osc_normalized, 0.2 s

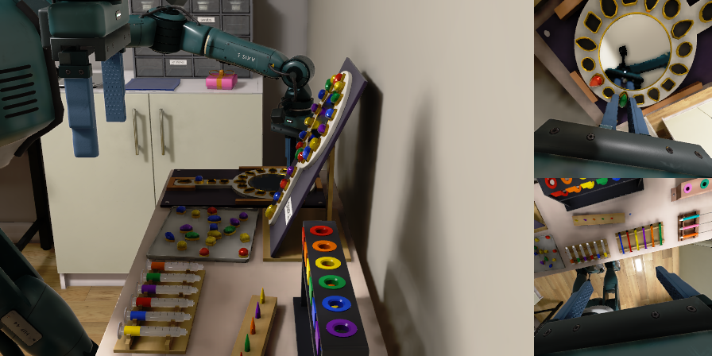R 301 -294 1122, 0 0 -100, 0 -100 0, 110. L 535 399 834, 0 0 -100, -72 69 0, 17. Base. Camera 458 -885 1290, 1 94 -35, 100 -1 1

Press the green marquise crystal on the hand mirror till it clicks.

[0.000, 0.000, 0.000, 0.000, 0.000, 0.000, -1.00, -0.003, -0.001, 0.039, 0.000, 0.000, 0.000, 0.70, 0.000, 0.000, 0.000]
